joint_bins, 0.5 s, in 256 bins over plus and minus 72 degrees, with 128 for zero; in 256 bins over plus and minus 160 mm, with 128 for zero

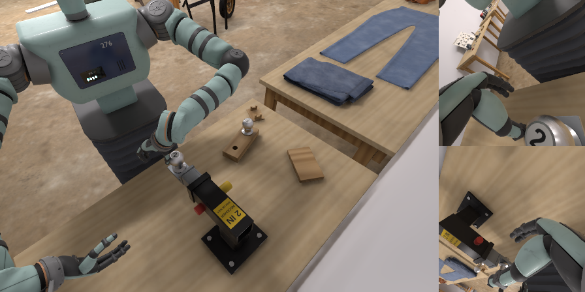R joints 64 43 -51 47 -89 107 -120, 565 -171 229, -14 99 0, -8 -1 -100, 70, tips 13 -2 104, 18 80 106, 3 81 105. L joints 72 36 -71 97 -94 86 85, 351 6 169, 1 1 -100, 74 67 1, 61, tips 8 -7 104, 18 -80 106, 3 -80 105. Torso joints 350. Base. Camera 844 -60 765, -55 33 -77, 56 83 -4

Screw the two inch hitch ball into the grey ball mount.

128 127 128 127 128 128 128 222 128 128 128 128 128 128 128 128 128 126 133 128 135 127 127 130 224 132 134 127 128 128 128 128 128 128 128 128 128 128
